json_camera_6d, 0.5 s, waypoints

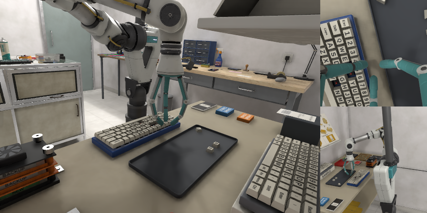R 21 45 601, -4 95 31, 9 31 -95, 25, tips 0 -19 199, 17 9 200, -16 9 199. Base. Camera 300, 7 -94 -33
{"arm": {"position": [0.021, 0.045, 0.601], "rotation": [0.995, 0.014, 0.098, 0.089, 0.309, -0.947], "gripper": 0.025, "thumb": [0.000, -0.019, 0.199], "index": [0.017, 0.009, 0.200], "middle": [-0.016, 0.009, 0.199]}, "base": [0.000, 0.000, 0.000]}

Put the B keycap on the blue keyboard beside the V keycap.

{"arm": {"position": [0.131, 0.088, 0.553], "rotation": [0.990, -0.050, 0.133, 0.142, 0.256, -0.956], "gripper": 0.024, "thumb": [0.000, -0.019, 0.199], "index": [0.016, 0.009, 0.200], "middle": [-0.016, 0.009, 0.199]}, "base": [0.000, 0.000, 0.000]}
